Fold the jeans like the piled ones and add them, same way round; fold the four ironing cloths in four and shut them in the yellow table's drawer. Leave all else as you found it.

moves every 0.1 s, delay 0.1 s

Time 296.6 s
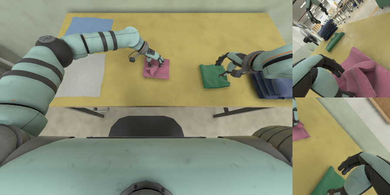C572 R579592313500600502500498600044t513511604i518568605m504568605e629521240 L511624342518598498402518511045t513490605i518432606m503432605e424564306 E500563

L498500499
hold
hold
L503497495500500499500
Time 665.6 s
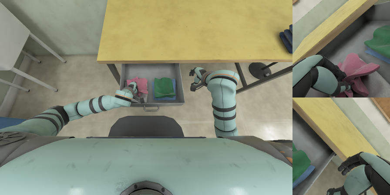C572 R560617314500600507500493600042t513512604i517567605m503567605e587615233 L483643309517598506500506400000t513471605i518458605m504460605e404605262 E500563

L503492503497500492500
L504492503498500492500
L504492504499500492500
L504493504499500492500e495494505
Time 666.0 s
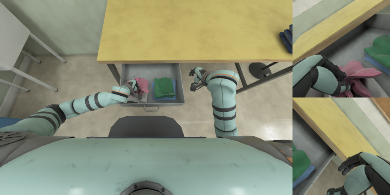C572 R560617314500600507500493600042t513512604i517567605m503567605e587615232 L485640311529596502500502400000t513471605i518458605m504460605e401603263 E500563

L504494503498500493500
L503494503499500495500
L502496502499500497500
hold
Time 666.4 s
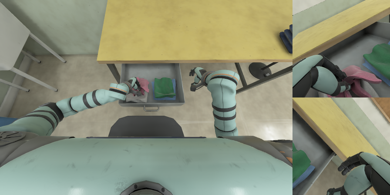C572 R560617314500600507500493600042t513512604i517567605m503567605e587615232 L487638312537593500501500400000t513471605i518458605m504460605e400601265 E500563

hold
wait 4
L503496500500500499500
L506494501500500498500
L507494501501500498500
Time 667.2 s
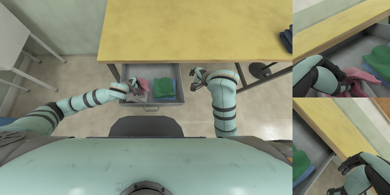C572 R560617314500600507500493600042t513512604i517567605m503567605e587615232 L488637313539592500501500400000t513471605i518458605m504460605e400601265 E500563

L507495501501500498500
L504499499500500500500
L499503498500500502500
L496506497501500504500
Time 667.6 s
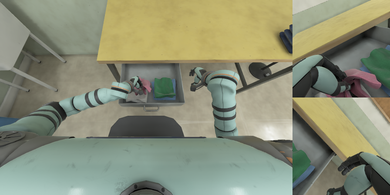C572 R560617314500600507500493600042t513512604i517567605m503567605e587615232 L490636313539592500501500400000t513471605i518458605m504460605e402602266 E500563

L495507496502500505500
L495507495502500506500
L494506496501500507500
L493505497501500508500
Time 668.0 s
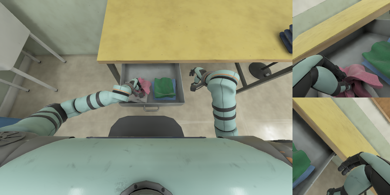C572 R560617314500600507500493600042t513512604i517567605m503567605e587615233 L488640312532595502501502400000t513471605i518458605m504460605e402603264 E500563

L494504496501500509500
L494504496501500509500e505501502
L494504496502500509500
L494504497502499508500
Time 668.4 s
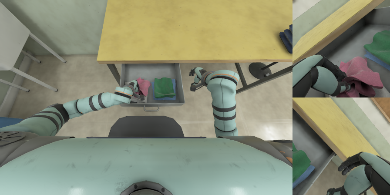C572 R560617314500600507500493600042t513512604i517567605m503567605e587615233 L484643311519598504500504400000t513471605i518458605m504460605e404604264 E500563

L494504496502499508500
L495504496502500508500
L495504496502500508500
L495504496502499507500
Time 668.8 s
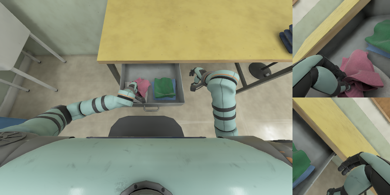C572 R560617314500600507500493600042t513512604i517567605m503567605e587615232 L482645309507600507500507400000t513471605i518458605m504460605e406606263 E500563

L496505496501499505500
L497507496
L497507497
L498504498e498498503
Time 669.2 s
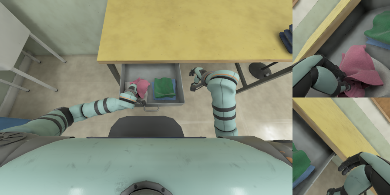C572 R560617315500600507500493600042t513512604i517567605m503567605e587615233 L480649308500600509500509400000t513471605i518458605m504460605e407608261 E500563

hold
hold
hold
L501492502502500500500
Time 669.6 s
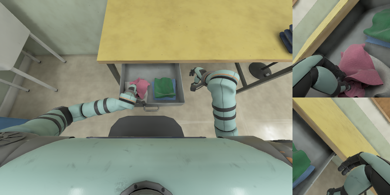C572 R560617314500600507500493600042t513512604i517567605m503567605e587615232 L479649308500600509501509400000t513471605i518458605m504460605e407607262 E500563

L502485505504500500500
L502483507505500500500
L501482508505500500500
L501481508505500500500
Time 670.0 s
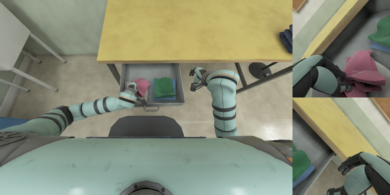C572 R560617314500600507500493600042t513512604i517567605m503567605e587615233 L480644311500599514500514401000t513471605i518458605m504460605e407607262 E500563

L502482508505500500500e502497507
L502482510506500500500e502496509
L502481511506500500500e502496509
L502481512505500500500
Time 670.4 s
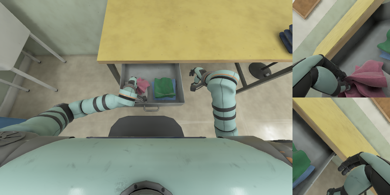C572 R560617314500600507500493600042t513512604i517567605m503567605e587615233 L481636316500597522500522403000t513471605i518458605m504460605e408606265 E500563

L502481514505500500500
L503481515506500500500
L502481514506500500500
L501480514505500500500
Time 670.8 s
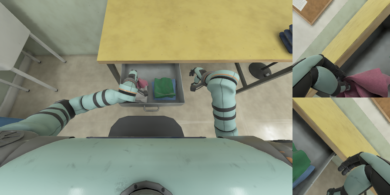C572 R560617314500600507500493600042t513512604i517567605m503567605e587615232 L482628322500595530500530405000t513470605i518458605m504460605e410605269 E500563

L501479514504500500500e502493513
L501477514504500500500e502492514
L500476513504500500500e502493512
L500476512504500500500
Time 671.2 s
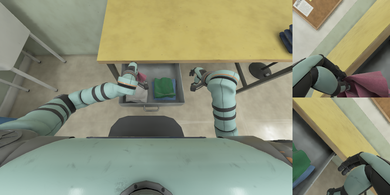C572 R560617314500600507500493600042t513512604i517567605m503567605e587615232 L483619329500593536500536407000t513470605i518458605m504460605e411602274 E500563

L500475512503500500500
L500474512503500500500
L499474512503500500500e503491512
L499474511e504490513
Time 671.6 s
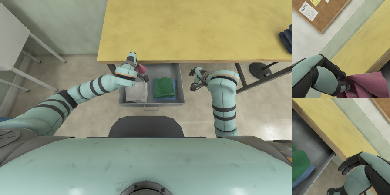C572 R560617314500600507500493600042t513512604i517567605m503567605e587615232 L483608335500592540500540408000t513470605i518458605m504460605e413600278 E500563

L499473511501499500500e506492512
L499472510501498500500
L498472509501498500500
L497472509501497500500
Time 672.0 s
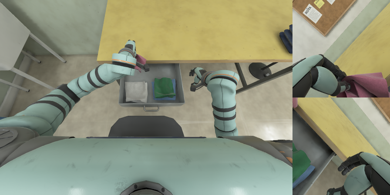C572 R560617314500600507500493600042t513512604i517567605m503567605e587615232 L482596340499591541502541409000t513470605i518458605m504460605e416596284 E500563

L496473511501496500500e511493512
L494476515501495500500
L493481518501494500500
L490487521501491500500
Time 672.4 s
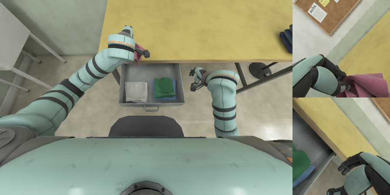C572 R560617314500600507500493600042t513512604i517567605m503567605e587615232 L480586346497591542508542409000t513470605i518458605m504460605e421593288 E500563

L488491523501489500500
L487493523501488500500e506491509
L485494523501488501500
L484495522501488500500
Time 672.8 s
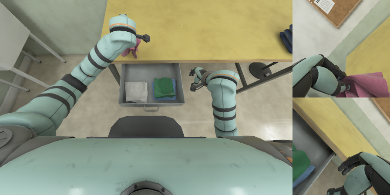C572 R560617314500600507500493600042t513512604i517567605m503567605e587615232 L474583357490591541523542412000t513470605i518458605m504460605e424590292 E500563

L485496521501488500500
L485496521502488500500
L484496521501488501500
L484497521501489501500e504487509
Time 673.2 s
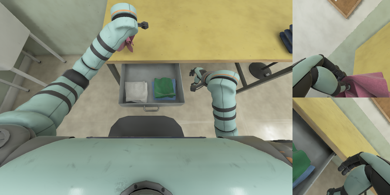C572 R560617314500600507500493600042t513512604i517567605m503567605e587615232 L467582367482590539539543418000t513470605i518458605m504460605e428587295 E500563

L485498521501489500500e503486510
L486498521501489500500
L486498520501490500500
L486499520501491500500
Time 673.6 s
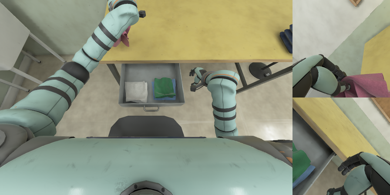C572 R560617314500600507500493600042t513512604i517567605m503567605e587615232 L461581377475590536552544426000t513470605i518458605m504460605e430582299 E500563

L486499519501491501500
L487499518501491501500
L487500518501491500500
L487501518501491500500
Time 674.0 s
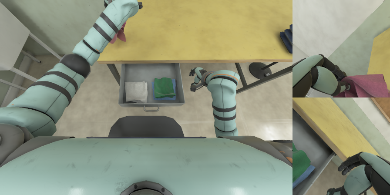C572 R560617314500600507500493600042t513512604i517567605m503567605e587615232 L455582386469589532561545435000t513470605i518458605m504460605e434576303 E500563

L488501517501492501500
L488501516501492501500
L488501515501492500500
L489500515501493500500
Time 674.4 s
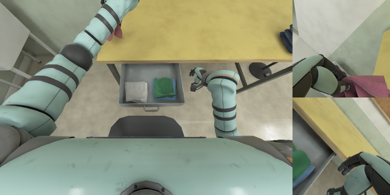C572 R560617314500600507500493600042t513512604i517567605m503567605e587615232 L449583394464589528569546444000t513470605i518458605m504460605e439569306 E500563

L490501514501494500500
L490502513501494500500
L491501511501495501500
L494499505501497501500
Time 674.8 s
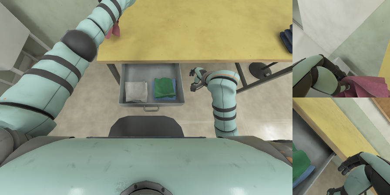C572 R560617314500600507500493600042t513512604i517567605m503567605e587615232 L444585401461589525574547452000t513470605i518458605m504460605e447559309 E500563

hold
L499498498
hold
hold
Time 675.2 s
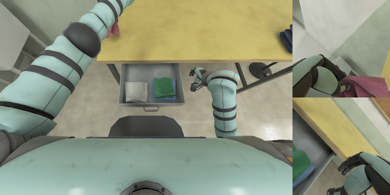C572 R560617314500600507500493600042t513512604i517567605m503567605e587615232 L443585402460588525575547453000t513470605i518458605m504460605e452554309 E500563

hold
L499498497
hold
hold
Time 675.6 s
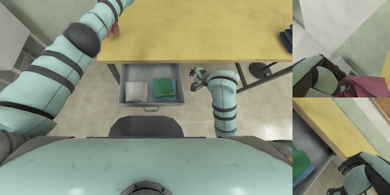C572 R560617314500600507500493600042t513512604i517567605m503567605e587615232 L443584402460588525575547453000t513470605i518458605m504460605e452554309 E500563

hold
hold
hold
hold
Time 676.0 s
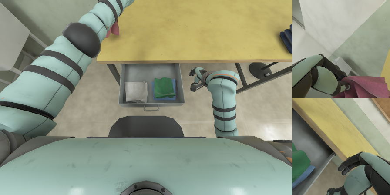C572 R560617314500600507500493600042t513512604i517567605m503567605e587615232 L443585402460588525575547453000t513470605i518458605m504460605e452554309 E500563

hold
hold
hold
hold
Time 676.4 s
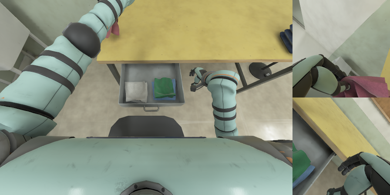C572 R560617314500600507500493600042t513512604i517567605m503567605e587615232 L443585402460588525575547453000t513470605i518458605m504460605e452554309 E500563

hold
hold
hold
hold
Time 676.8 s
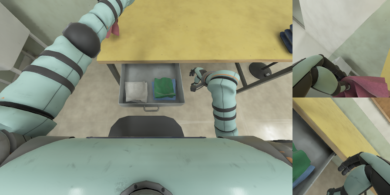C572 R560617314500600507500493600042t513512604i517567605m503567605e587615232 L443585402460588525575547453000t513470605i518458605m504460605e452554309 E500563

hold
hold
hold
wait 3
L502504495
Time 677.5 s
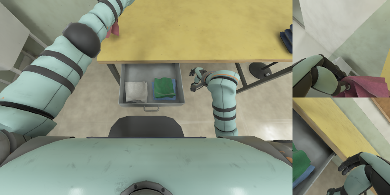C572 R560617314500600507500493600042t513512604i517567605m503567605e587615232 L443585402460588525575547453000t513470605i518458605m504460605e452554309 E500563

L505509492501500501500
L506511490501500502500
L506510490501500502500
L508509490
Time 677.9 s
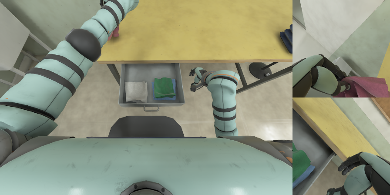C572 R560617314500600507500493600042t513512604i517567605m503567605e587615232 L445588400459587526574549454000t513470605i518458605m504460605e451559308 E500563

L509509489
L509509488
L510508488
L511508488
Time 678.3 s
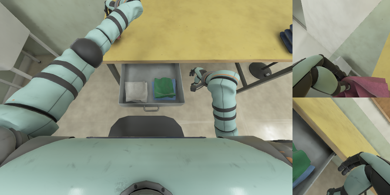C572 R560617314500600507500493600042t513512604i517567605m503567605e587615232 L450593396458587527573550454000t513470605i518458605m504460605e450565307 E500563

L512508488e503506497
L512508487
L511507487500499499500
L511508488499499498500
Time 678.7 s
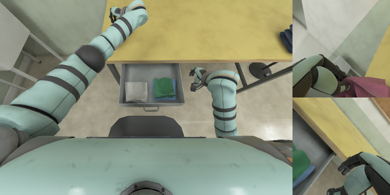C572 R560617314500600507500493600042t513512604i517567605m503567605e587615232 L455597391458587527573550454000t513470605i518458605m504460605e451569305 E500563

L511508488498500497500
L511509488498500496500
L511509488497500496500
L511509489497500496500
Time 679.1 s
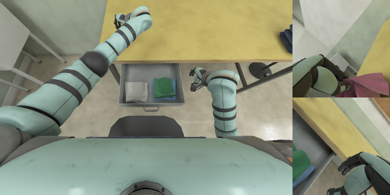C572 R560617314500600507500493600042t513512604i517567605m503567605e587615232 L461602387461589524576546453000t513470605i518458605m504460605e452574303 E500563

L511510490497500495500
L511510491497500494500
L511510491496500494500
L510511492496500494500
